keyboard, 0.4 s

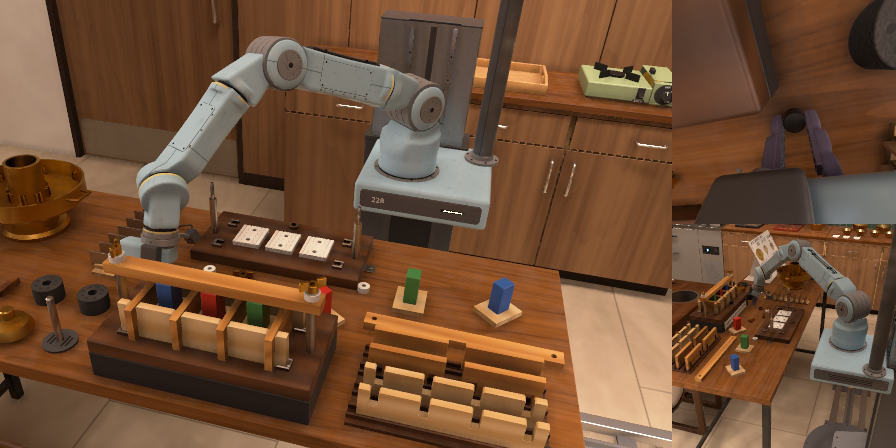R -303 682 877, -7 96 -28, -97 0 24, 21. Base. Camera 704, 3 51 86, 100 -5 0

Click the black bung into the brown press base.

> x11
